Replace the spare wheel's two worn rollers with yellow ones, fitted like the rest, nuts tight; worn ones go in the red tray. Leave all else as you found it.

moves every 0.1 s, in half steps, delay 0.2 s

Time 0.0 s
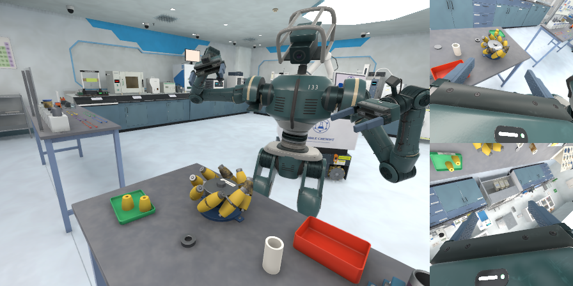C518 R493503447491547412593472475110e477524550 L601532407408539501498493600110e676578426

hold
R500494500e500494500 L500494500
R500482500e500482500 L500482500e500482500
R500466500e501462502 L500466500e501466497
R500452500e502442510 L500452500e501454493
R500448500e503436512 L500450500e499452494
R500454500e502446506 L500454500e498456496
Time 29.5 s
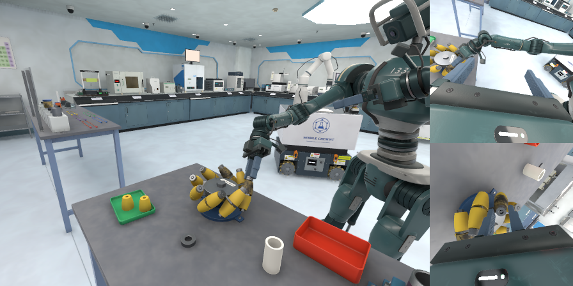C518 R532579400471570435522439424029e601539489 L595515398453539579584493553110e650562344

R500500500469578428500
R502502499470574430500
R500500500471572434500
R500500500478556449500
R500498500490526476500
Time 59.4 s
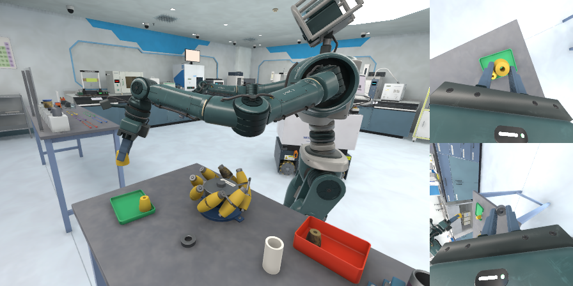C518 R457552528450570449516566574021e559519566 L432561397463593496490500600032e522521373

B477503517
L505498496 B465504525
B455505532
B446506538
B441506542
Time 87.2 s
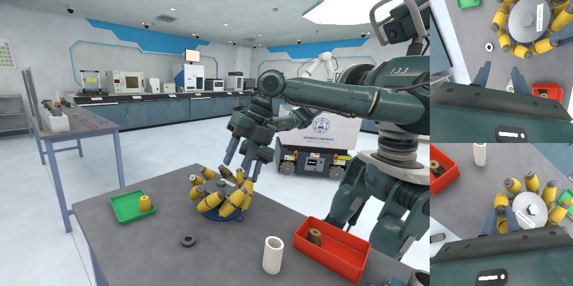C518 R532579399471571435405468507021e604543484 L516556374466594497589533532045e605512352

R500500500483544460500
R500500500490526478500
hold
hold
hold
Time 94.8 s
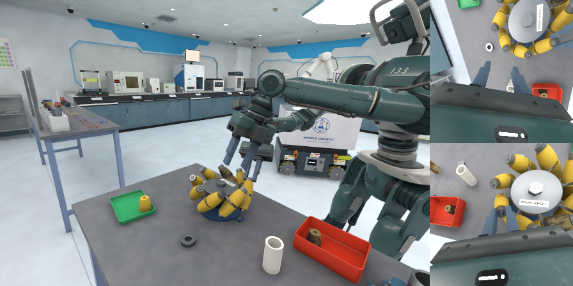C518 R532579399471571435412506546019e605544482 L516556374466594497589533532045e605512352

hold
hold
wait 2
R500500500500500500497
R500500500506484515497
R500500500517456540500
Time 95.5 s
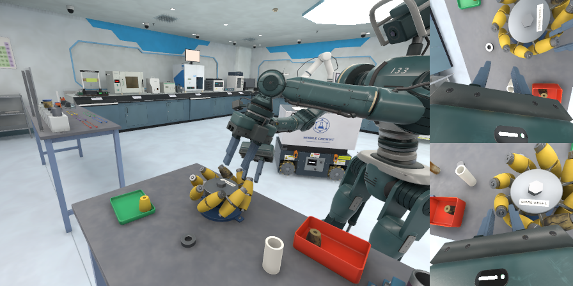C518 R532580399471571435412507547031e605544482 L516556374466594497589533532045e605512352

R500498500525436557500
R500498500529432562500
R500500500523446549500
R500500500510474524500
hold
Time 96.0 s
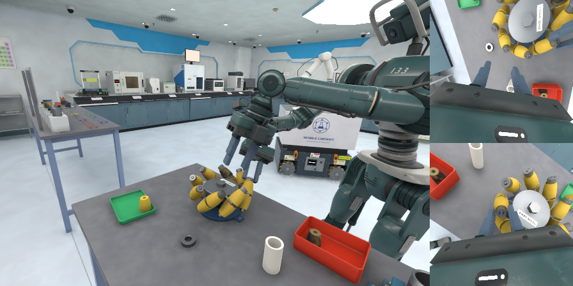C518 R532579399471571435407462500028e604542484 L516556374466594497589533532045e605512352

hold
R500500500499502498481
hold
R500500500500500500500
hold
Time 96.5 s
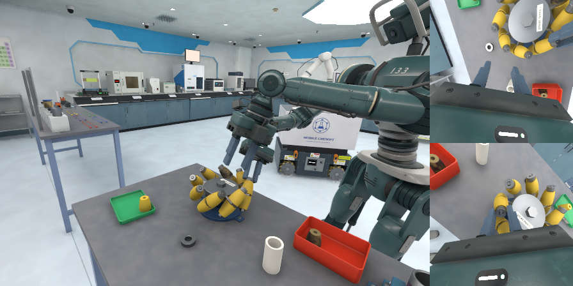C518 R532579399471570435410457494021e603542485 L516556374466594497589533532045e605512352

R500500500496510491500
R500500500489528474500
R500500500483544460500
R500500500478550455500
R500502500479548457500
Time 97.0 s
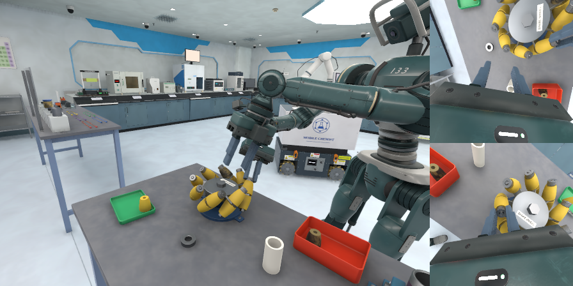C518 R532579399471571435406468507021e604542485 L516556374466594497589533532045e605512352

R500502500481548456500
R500502500485538465500
hold
R500500500498504496500
hold
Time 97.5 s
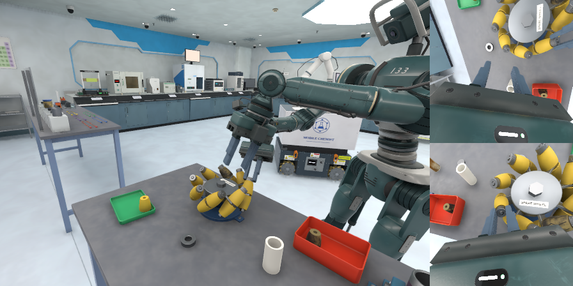C518 R532579399471570435411505545020e605544483 L516556374466594497589533532045e605512352

hold
R499500498500500500512
hold
hold
R500500500
hold
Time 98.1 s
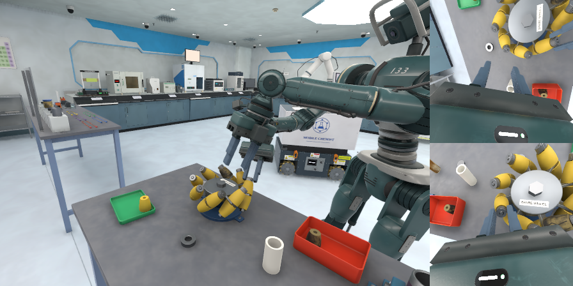C518 R532579399471570435411506546029e605544483 L516556374466594497589533532045e605512352

hold
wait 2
R500500500502496504497
R500500500511472526497
R500500500521446550500
R500500500528434560500
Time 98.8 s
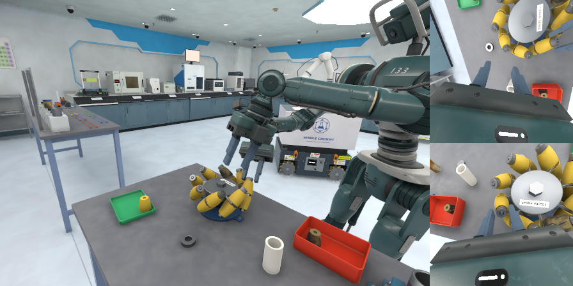C518 R532580399471571435411505545028e605544483 L516556374466594497589533532045e605512352

R501498502527436558500
R499498503516460537500
R500500500506486513500
hold
R499500498500500500481
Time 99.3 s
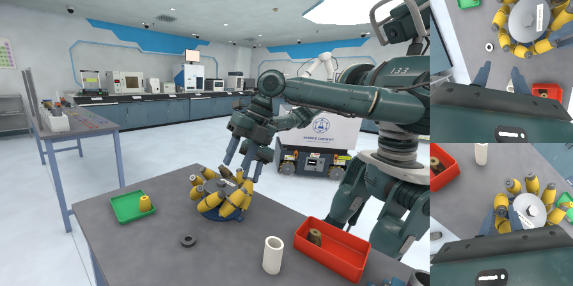C518 R532579399471570435409458494028e603542485 L516556374466594497589533532045e605512352

R500500500
hold
hold
R500500500498504496500
R500500500492520482500
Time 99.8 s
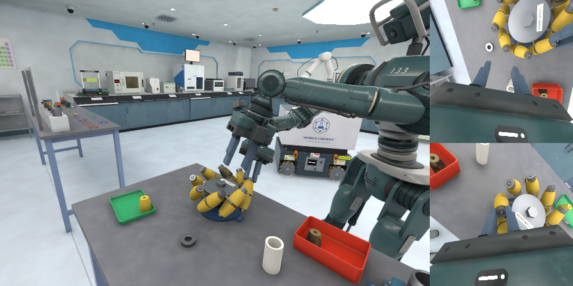C518 R532580399471571435410457493020e603542485 L516556374466594497589533532045e605512352

R500500500485538465500
R500500500479548457500
R500500500478550455500
R501500502480548454500
R500500500483544460500
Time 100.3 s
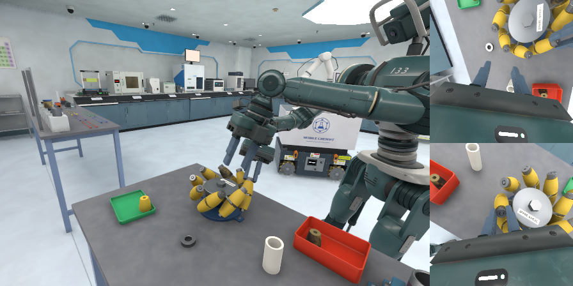C518 R532579399471570435404476516021e604542484 L516556374466594497589533532045e605512352

R500500500490528476500
hold
hold
hold
R500500500499500498512
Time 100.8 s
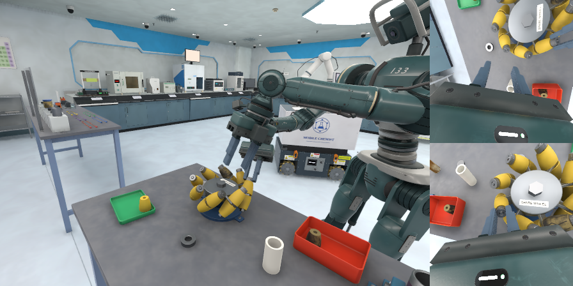C518 R532579399471571435411505546019e605544483 L516556374466594497589533532045e605512352

hold
hold
hold
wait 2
R502496504
R504492509
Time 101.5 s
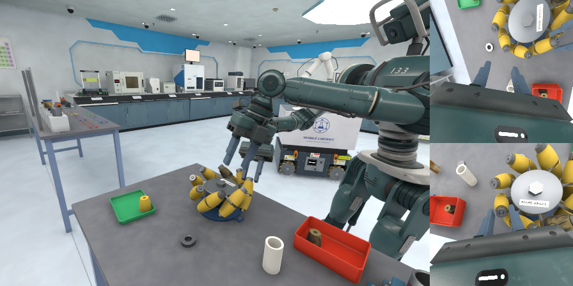C518 R532579399472571435411506546031e605543483 L516556374466594497589533532045e605512352

R507484517
R509474520
R510458522e501510523
R509446520
R506444515
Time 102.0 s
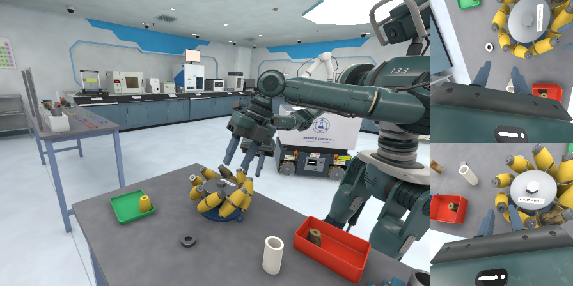C518 R533575402471571435411506546031e605545487 L516556374466594497589533532045e605512352

R504450509
R502464504
R500476500
hold
hold
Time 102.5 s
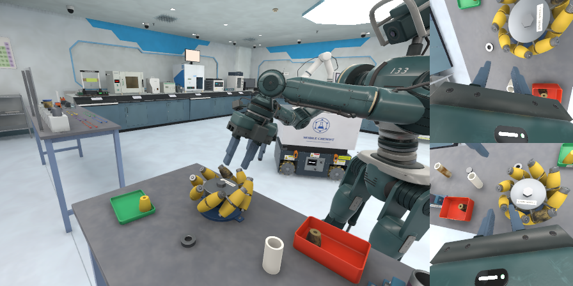C518 R535562405471571435411506546031e603544490 L516556374466594497589533532045e605513352

hold
B501499500
B503497502
R500500500 B505494504
B507491506
B509488508
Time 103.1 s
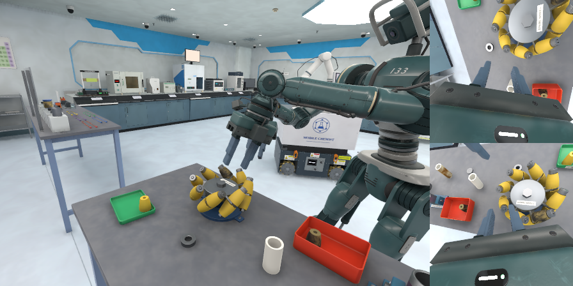C518 R534561405472571435411506546031e602543491 L515556374466594497589533532045e605513352

B512485511
B514482513
B516480514
B518477516
B520475517
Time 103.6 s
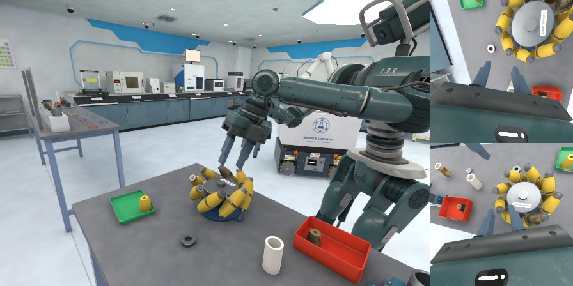C518 R530561407474571434410506543031e595543495 L512556375466594496588533535045e602513356

B522472519
B524470520
B525468522
B526468523
B528467524
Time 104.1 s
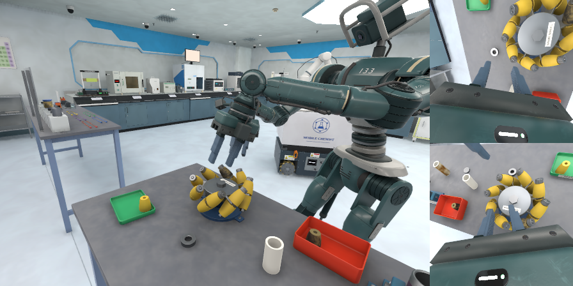C518 R521561410478571433407506536031e579543502 L505556377466594494585533541045e596513364

B529464525
B530463526
B530462526
B530463526
B531462527
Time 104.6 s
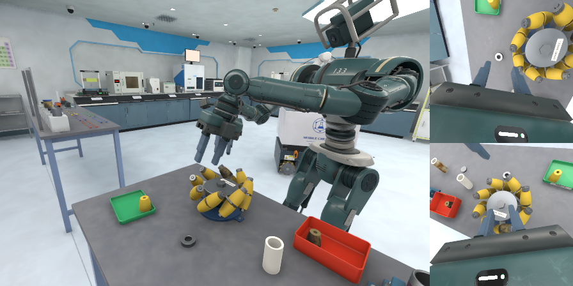C518 R508561413485571431404506527031e558543510 L495556379467594491581533549045e587513374

B532461527
B531462526
B530462526
B530463526
B529464526
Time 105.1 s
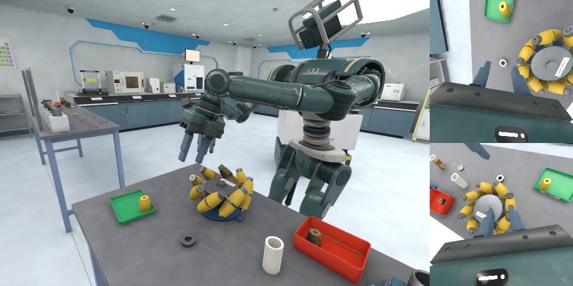C518 R493561415492571430402506518031e533543517 L484556380468594487575533557045e576513385

B528465525
B527467523
B526469522
B524470521
B522472519
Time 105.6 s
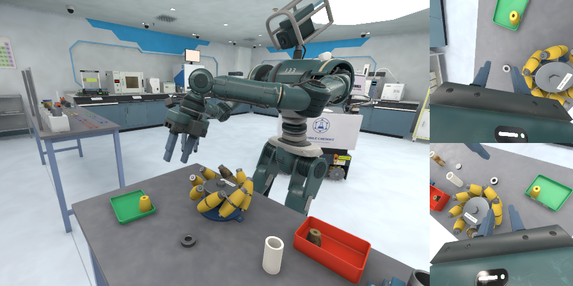C518 R480561416499571429401506508031e510543521 L474556380470594484570533564045e565513393

B520474518
B519476516
B517479515
B515481513
B512484511
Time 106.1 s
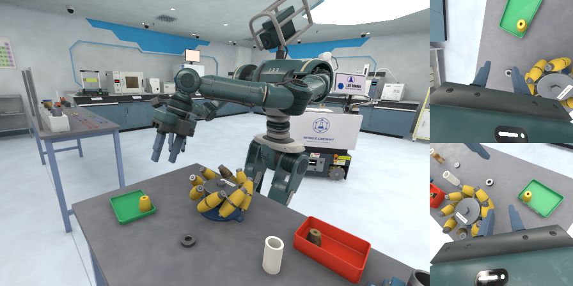C518 R469561415504571429400506501031e492543522 L466556379471594482565533569045e556513399

B510487509
B508490507
B506493505
B503496503
hold
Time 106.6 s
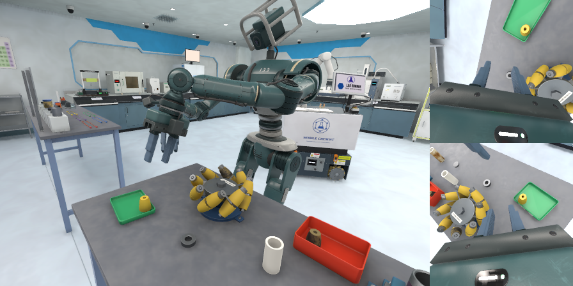C518 R464561415507571430400506497031e482543522 L462556378472594481562533571045e551513402

hold
hold
hold
R505502502501498497503
R516502506504494494500
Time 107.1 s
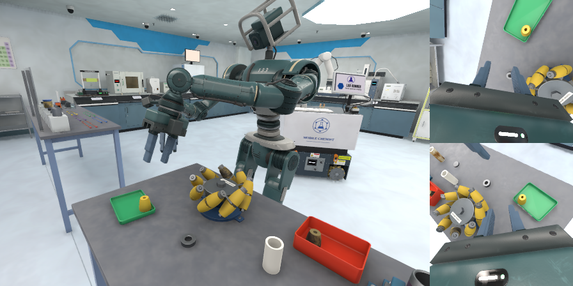C518 R463561414507571430400506496031e481543522 L462556378472594481562533572045e551513402

R529504511508490488500
R541506515511486484500
R552510519514482481500
R560512522516480476500
R562512523518480475500
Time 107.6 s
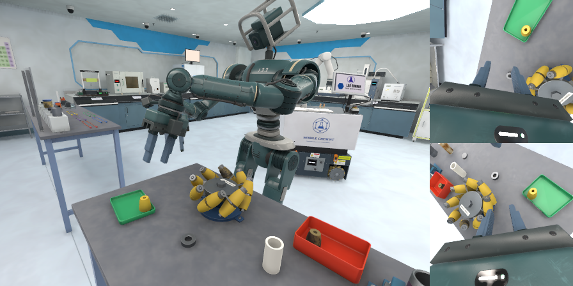C518 R471562417520574435402517488034e481543522 L462556378472594481562533572045e551513402

R562512523518478475500
R562510523518478475500
R560510524518478477500
R558510523516480478500
R554512520515482480500
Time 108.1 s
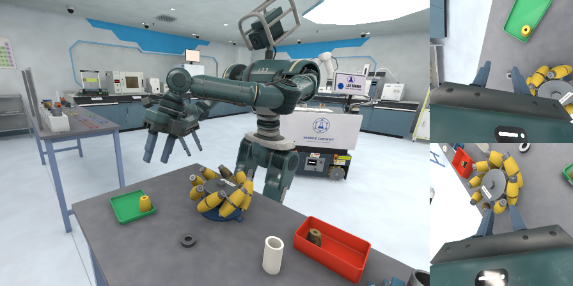C518 R488566424549575455413542474034e483543518 L462556378472594481562533572045e551513402

R547514512513486484500
R535512506509490490500
R520510502
R511508500
hold
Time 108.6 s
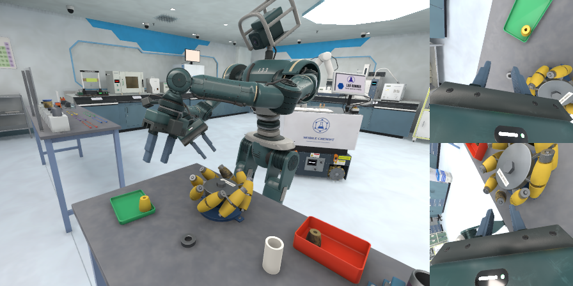C518 R500569427564571470424557469034e487542514 L462556378472594481562533572045e551513402

hold
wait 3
R504504498
R509510496499500498500
R517518493
R520524491
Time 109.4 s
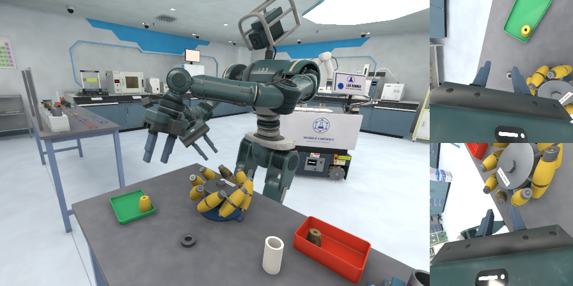C518 R501570427564570470424557469034e488543514 L462556378472594481562533572045e551513402

R524528490
R526528489
R524522490
R518518492
R511514495
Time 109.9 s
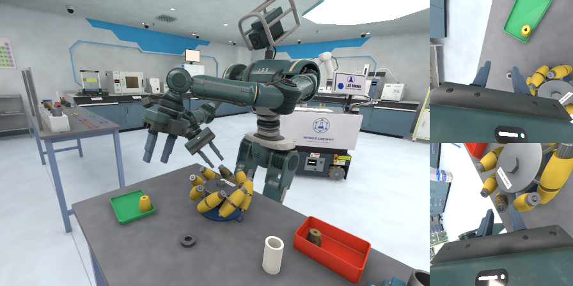C518 R507577424565570470424557469034e491545513 L462556378472594481562533572045e551513402

R507508497
hold
hold
R500500500500500500475
hold
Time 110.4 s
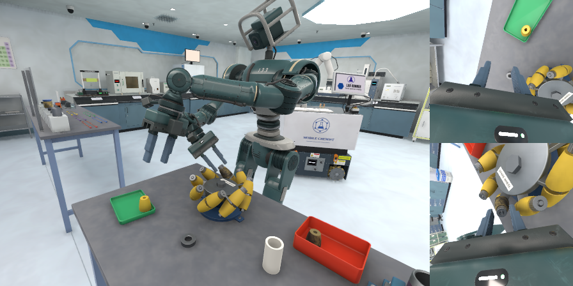C518 R510579423565570470424557469034e493546512 L462556378472594481562533572045e551513402

hold
R500500500
hold
hold
R500500500480478509500
R500500500459454520500
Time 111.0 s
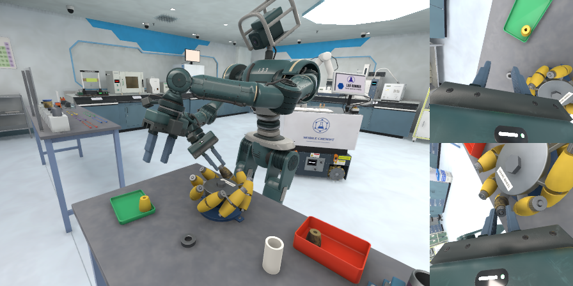C518 R510579423565570470424557469021e493546512 L462556378472594481562533572045e551513402

R500500500442436527500
R500500500433426531500e499498498
R500500500429424533500
R500500500429424533500
R500500500429422533500
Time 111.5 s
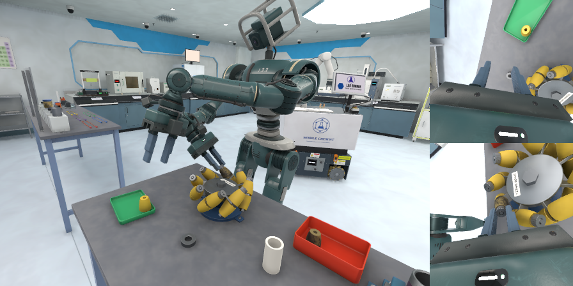C518 R510579423565570471442522422021e493545512 L462556378472594481562533572045e551513402

R499500498427422534500
R499500498427424534500
R499500498427422534500
R499500498427422532500
R499500498427424532500
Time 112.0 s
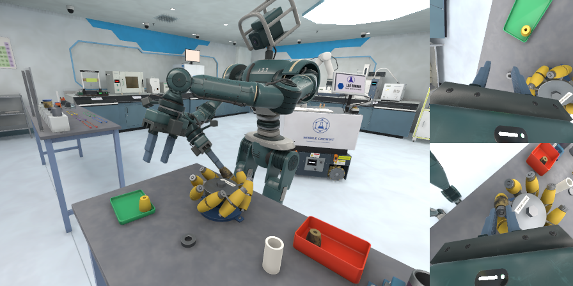C518 R510579423565570471512453413021e491544512 L462556378472594481562533572045e551513402

R499498498427424532500
R499498498428424531500e502502499
R499498498428424531500
R499498498427422532500
R499498498427422532500
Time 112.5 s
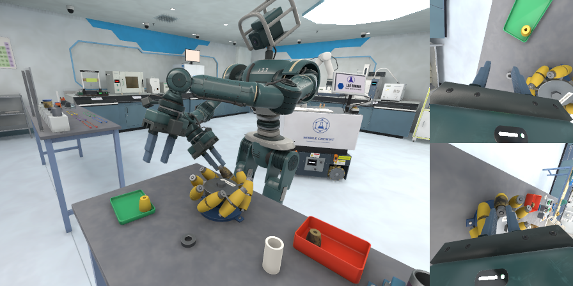C518 R510579423565570471571430490021e490543513 L462556378472594481562533572045e551513402

R499498498428424531500
R499498498428424531500
R499498498428424531500
R499498498427422532500
R499498498428424531500
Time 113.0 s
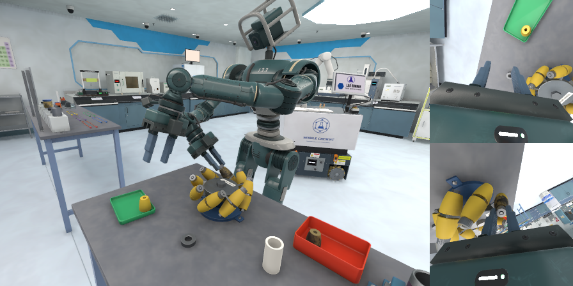C518 R510579423565570471559477577021e489542513 L462556378472594481562533572045e551513402

R499498498427422532500
R499498498428424531500
R499498498427424532500
R499498498428426531500e503504501
R500498500438434527500
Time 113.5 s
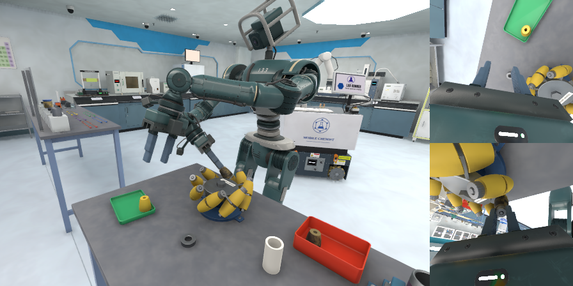C518 R510579423565570471488547588021e488541513 L462556378472594481562533572045e551513402

R500498500450446521500
R500498500471468513500
hold
hold
hold
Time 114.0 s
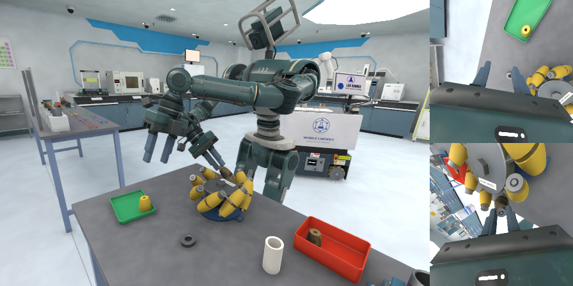C518 R510579423565571471439571536020e488541513 L462556378472594481562533572045e551512402

R500498500499500498510
R500498500499500498509
hold
hold
R498502501517518493500
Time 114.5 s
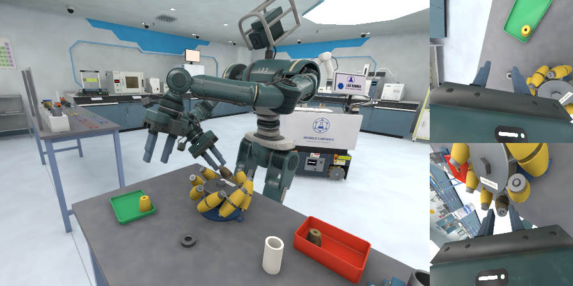C518 R510579423565570471439571535029e488541513 L462556378472594481562533572045e551512402

R498502501544548481500
R500500500562568473500
R500500500569576468500
R500500500573578466500
R500500500573578466500
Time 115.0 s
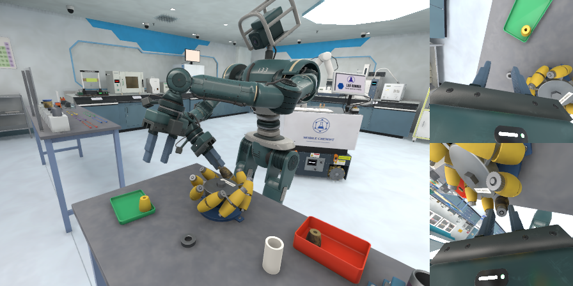C518 R509579423565570471471559575029e488541513 L462556378472594481562533572045e551512402

R502500499572578469500e506506499
R500500500572578469500
R500500500573578466500
R500500500571578467500
R500500500571578467500
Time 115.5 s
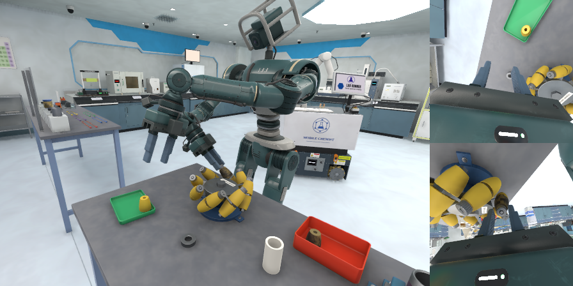C518 R509579423565570471546494588029e489542513 L462556378472594481562533572045e551512402

R500500500571578467500
R500500500573578466500
R500500500571578467500e507508497
R500500500572576469500
R502500499572576469500
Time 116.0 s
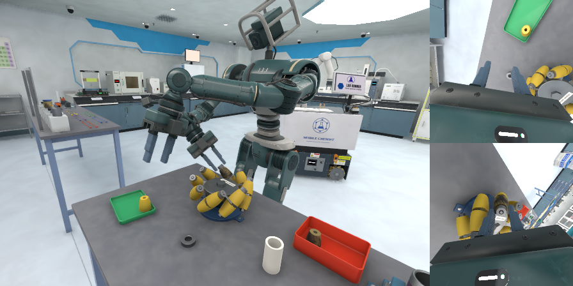C518 R509579423565570471575435513029e489542513 L462556378472594481562533572045e551512402

R500500500572578469500
R501500502571578467500
R500500500573578466500
R500500500571576467500
R500500500572576469500
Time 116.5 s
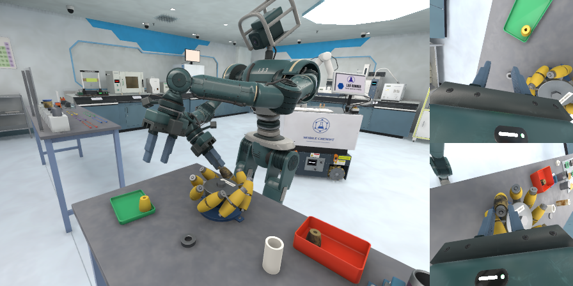C518 R509579423565570471529441425029e490544513 L462556378472594481562533572045e551512402

R500502500572578469500
R500500500555560476500
R500500500525530487500e507508497
hold
R500500500500500500500
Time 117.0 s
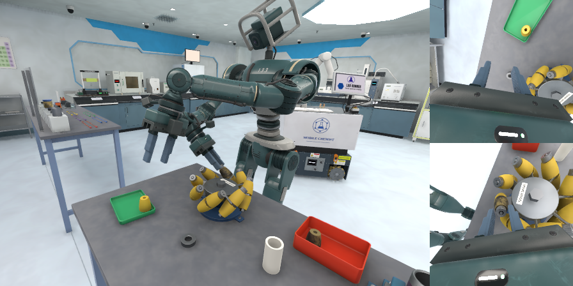C518 R509579423565570471464494407029e491544512 L462556378472594481562533572045e551512402

R500500500500498500480
hold
hold
hold
R500500500483484507500
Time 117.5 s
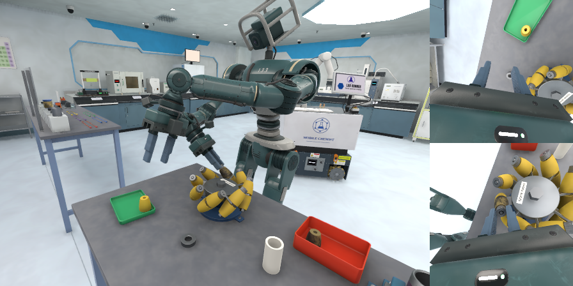C518 R509579423565570471464495407021e492545512 L462556378472594481562533572045e551513402

R500500500455452522500
R500500500437430530500
R499498498429424533500
R499498498429424533500
R500498500428424531500
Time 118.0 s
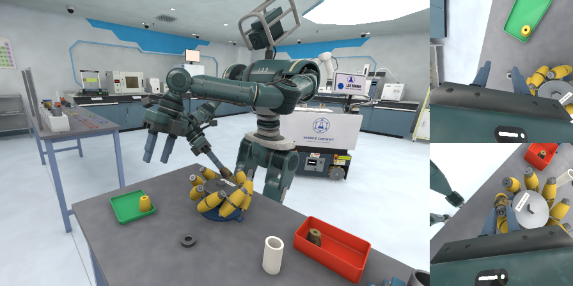C518 R509579423565570471504459409021e491544512 L462556378472594481562533572045e551513402

R500498500427422532500
R500498500427424532500
R500500500427422532500
R500500500428424531500
R500500500427422532500
